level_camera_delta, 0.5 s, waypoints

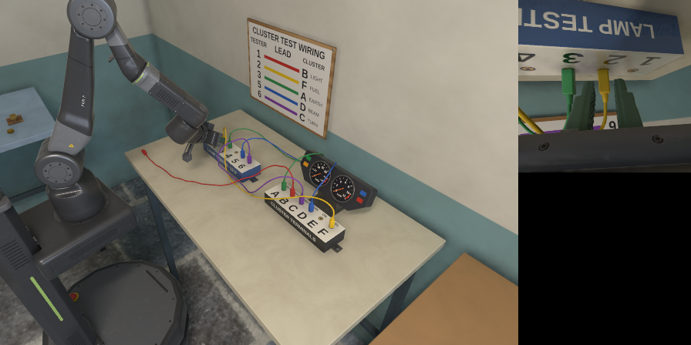R -160 684 1062, 40 61 68, -86 -1 51, 19. Base. Camera 761, -1 62 78, 100 2 0

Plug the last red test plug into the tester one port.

R430475495509532560500 B500500500
